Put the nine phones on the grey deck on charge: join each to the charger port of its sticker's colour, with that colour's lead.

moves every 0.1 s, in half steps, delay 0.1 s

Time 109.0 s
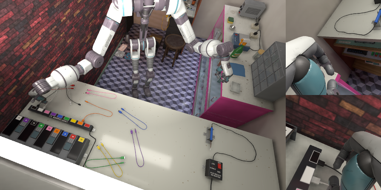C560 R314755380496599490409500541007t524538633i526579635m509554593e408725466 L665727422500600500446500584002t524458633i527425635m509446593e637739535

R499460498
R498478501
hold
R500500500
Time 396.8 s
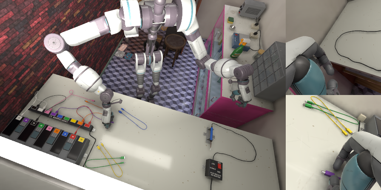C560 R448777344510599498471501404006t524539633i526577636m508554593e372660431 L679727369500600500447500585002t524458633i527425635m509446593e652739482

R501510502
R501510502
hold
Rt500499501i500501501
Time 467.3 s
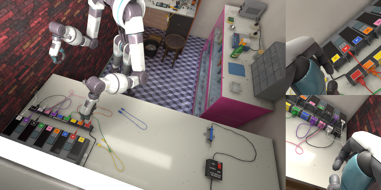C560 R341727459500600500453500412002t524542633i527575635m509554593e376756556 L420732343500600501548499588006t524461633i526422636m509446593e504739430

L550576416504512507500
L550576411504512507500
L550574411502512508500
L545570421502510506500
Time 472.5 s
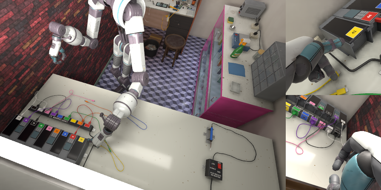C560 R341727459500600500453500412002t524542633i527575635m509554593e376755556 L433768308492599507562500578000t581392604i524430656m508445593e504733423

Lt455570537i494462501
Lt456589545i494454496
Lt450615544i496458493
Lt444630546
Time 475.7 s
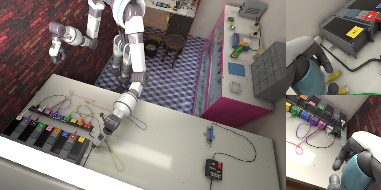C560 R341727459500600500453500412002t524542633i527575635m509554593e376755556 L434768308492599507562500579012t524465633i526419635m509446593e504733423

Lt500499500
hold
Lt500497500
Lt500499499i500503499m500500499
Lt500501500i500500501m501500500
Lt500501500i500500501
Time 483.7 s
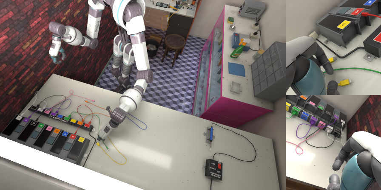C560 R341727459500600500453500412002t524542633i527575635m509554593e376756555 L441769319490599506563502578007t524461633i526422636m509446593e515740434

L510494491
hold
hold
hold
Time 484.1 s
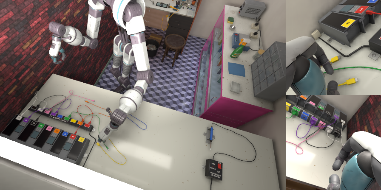C560 R341727459500600500453500412002t524542633i527575635m509554593e376756556 L443768317493599507563499578007t524461633i526422636m509446593e515737431

L492510507499502502500
L486522515495504506500
L486530521494506506500
L487530521492506507500
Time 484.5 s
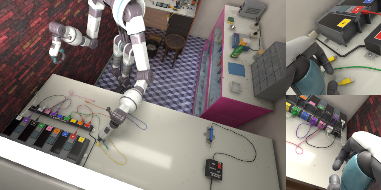C560 R341727459500600500453500412002t524542633i527575635m509554593e376756556 L440772320490599504565503576007t524461633i526422636m509446593e515740434

L490532516495504506500
L494528508
L497520503
L498516501
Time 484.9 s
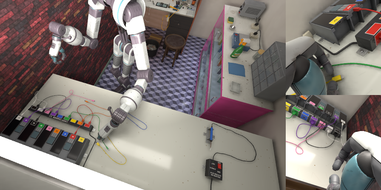C560 R341727459500600500453500412002t524542633i527575635m509554593e376756555 L439777322487599502566507575007t524461633i526422636m509446593e515742438

L500510500
hold
hold
hold
L499506498
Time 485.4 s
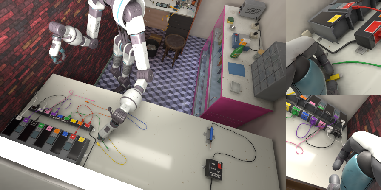C560 R341727460500600500453500412002t524542633i527575635m509554593e376756556 L439778322487599503566506575006t524460633i526422636m509446593e515742438

Lt500500501i500502500
Lt500497501i501505500
L499506498i501505500
Lt500496501i501506500
Li500505500
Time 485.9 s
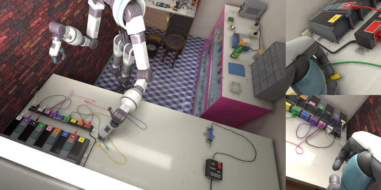C560 R341727460500600500453500412002t524542633i527575635m509554593e376756556 L439778322488599503566506575002t524459633i527427636m509446593e515742438

Lt500497500i500505499
Lt500499499i500502498
L499508498t501495497i501506496m500500497
Lt501491495i502509494m500501496
Lt501490496i502510495
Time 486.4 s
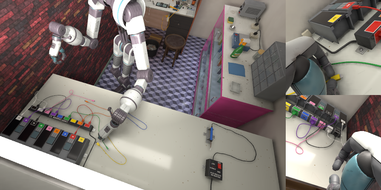C560 R341727460500600500453500412002t524542633i527575635m509554593e376756556 L439778322488599503566506575000t524457632i527430635m509446592e515742438

Lt501489496i502511495m500500496
L498504501m500500496
L500502500m500500496
L500496500i502511494m500500496
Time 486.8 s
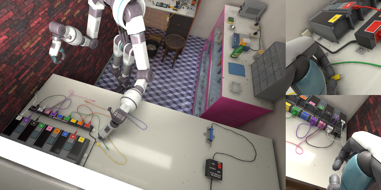C560 R341727460500600500453500412002t524542633i527575635m509554593e376756556 L439778322487599502566506575000t524457632i527430635m509446587e515742438

L500488500
L499468498t501491496i502510495m500500496e497496497
L500456500t500495498i501506497m500500496
L498468501t500496498i501505497m500499497
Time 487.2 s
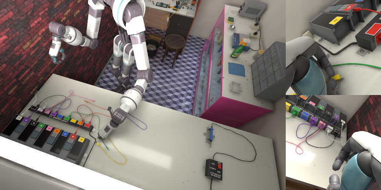C560 R341727459500600500453500412002t524542633i527575635m509554593e376756555 L439775322487599503566507575000t524457633i527430636m509446582e515742437

L501492502
Lm500498499
hold
hold
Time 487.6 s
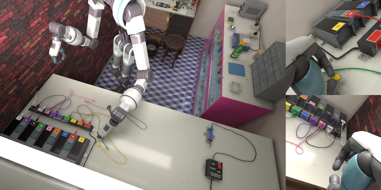C560 R341727459500600500453500412002t524542633i527575635m509554593e376755556 L439771322487599503566506575000t524457633i527430636m509445579e515741437

L500500500
L498492507500498500500
L496480520500494500500
L493470540500482500500
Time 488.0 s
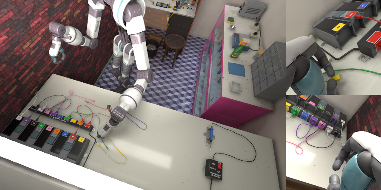C560 R341727459500600500453500412002t524542633i527575635m509554593e376755556 L438770323487599502565506576000t524457633i527430636m509444578e515741437

L490466557500464500500
L489468572500444500500t501495498
L489472579500428500500t501494497i501507496e440562590
L484478578500418500500t501492497i502508496
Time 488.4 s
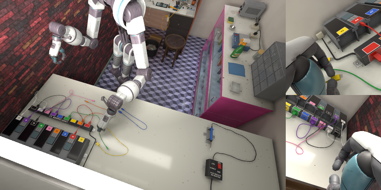C560 R342727459500600500453500412002t524542633i527575635m509554593e376755556 L437763336487599498538507592000t524457633i527430636m509444578e513748448

L475482575501412498500t501491496i502509495
L460486554501412498500t501490496i502510494e376528546
L445492525501412498500t501489495i502511493e391502498
L436498497501412498500e403480450
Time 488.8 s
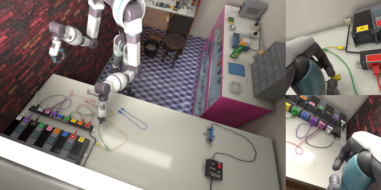C560 R341727460500600500453500412002t524542633i527575635m509554593e376755555 L431759349489599492475505597000t524457633i527430636m509444578e491759464

L435500472501412498500t501488495i502512493e380466436
L437502457501412498500e351454437
L436498447501414498500e338436435
L440500439501420498500e342420435
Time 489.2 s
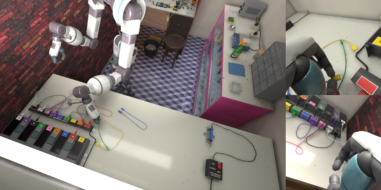C560 R342727459500600500453500412002t524542633i527575635m509554593e376755556 L418759342496599488422504562000t524457633i527430636m509444578e466753454

L446506433501432498500e362410433
L457510436499450498500e403414436
L470512442499470498500
L481510451500486500500
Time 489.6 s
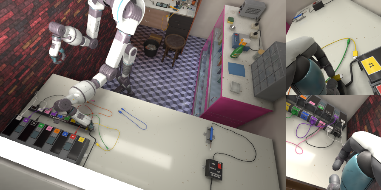C560 R341727459500600500453500412002t524542633i527575635m509554593e376755556 L407761328503599488402505520000t524457633i527430636m509444578e435732437

L487510464
L491506478498500501500
L495500489498500501500
Lt501490496i502511494
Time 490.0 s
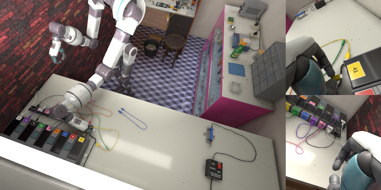C560 R341727459500600500453500412002t524542633i527575635m509554593e376756556 L405762322503599488402505518000t524457633i527430636m509444578e433727433

Lt501493497i501508496
Lt501495498i501506497
hold
L500502500
L500502494504500499500
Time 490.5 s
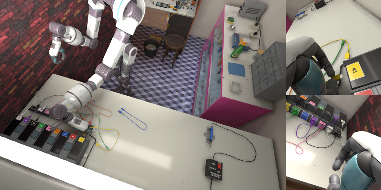C560 R341727459500600500453500412002t524542633i527575635m509554593e376755556 L405762322503599488402505518000t524457633i527430636m509444578e433726432

L499502490508500498500
L498500488
L498502492
hold
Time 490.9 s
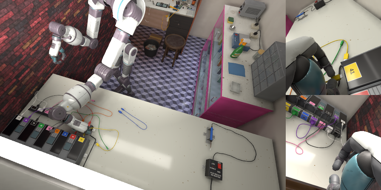C560 R341727459500600500453500412002t524542633i527575635m509554593e376755556 L405763320504600491402505518000t524457633i527430636m509444578e432723430

hold
hold
hold
L500500500499502498500
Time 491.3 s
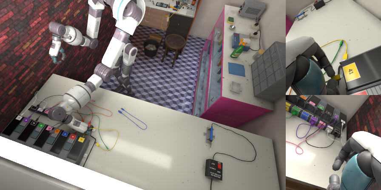C560 R341727459500600500453500412002t524542633i527575635m509554593e376755556 L405763320504600491402505518000t524457633i527430636m509444578e432723429

hold
L499500498
L499500496
L496500495
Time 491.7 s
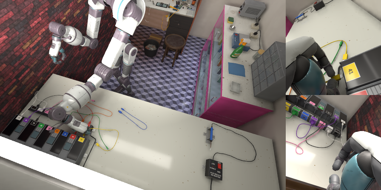C560 R341727459500600500453500412002t524542633i527575635m509554593e376755556 L405763320505600491402506519000t524457633i527430636m509444578e432723429

L496500495
hold
Lt501494498i502507496
Lt501493497i502508495
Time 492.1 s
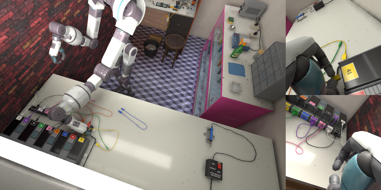C560 R341727459500600500453500412002t524542633i527575635m509554593e376755556 L404763319505600491402506519000t524457633i527430636m509444578e432722429

Lt501492497i502509495
L499500498t502489495i502512494
L499500496501500496500t502486493i502514491
L498500492500500494500t502485493i502515491
